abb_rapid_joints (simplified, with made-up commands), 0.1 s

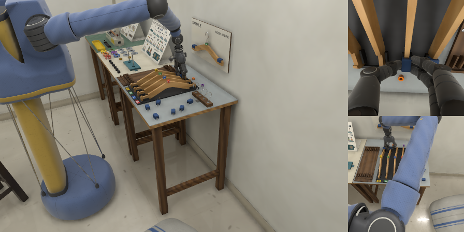R joints 103 19 -123 86 -59 8 66, 886 -76 876, 11 1 -99, -4 100 1, 18, tips 0 -20 176, 15 21 178, -15 20 178. Torso joints 711. Base. Camera 152 -1672 1651, 32 78 -54, 91 -40 -4
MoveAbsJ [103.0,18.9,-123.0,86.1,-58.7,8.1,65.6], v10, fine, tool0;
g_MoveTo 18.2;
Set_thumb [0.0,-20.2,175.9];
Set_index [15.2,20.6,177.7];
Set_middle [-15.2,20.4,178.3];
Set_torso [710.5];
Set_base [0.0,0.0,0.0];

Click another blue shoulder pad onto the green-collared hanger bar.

MoveAbsJ [102.9,19.0,-123.0,86.5,-58.7,7.7,65.9], v30, fine, tool0;
g_MoveTo 3.5;
Set_thumb [0.0,-2.1,168.8];
Set_index [15.2,6.7,172.3];
Set_middle [-15.2,4.9,173.0];
